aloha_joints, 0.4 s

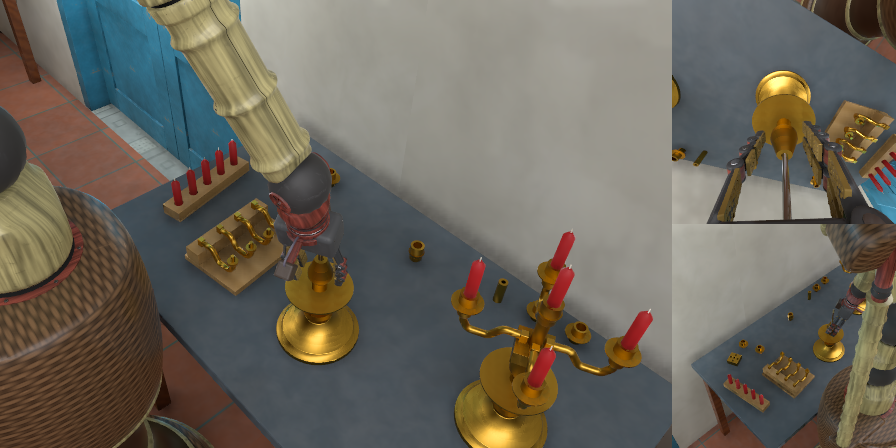R joints 39 -5 60 99 44 26 -109, 424 -209 919, 27 17 -95, -50 86 1, 60. Torso joints 291. Base. Camera -22 -741 1700, 48 53 -70, 77 -64 4
[0.681, -0.091, 1.054, 1.729, 0.769, 0.449, -1.906, 0.45, 0.291, 0.000, 0.000, 0.000]

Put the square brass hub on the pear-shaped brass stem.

[0.528, -0.023, 0.885, 1.803, 0.546, 0.410, -1.550, 0.45, 0.291, 0.000, 0.000, 0.000]
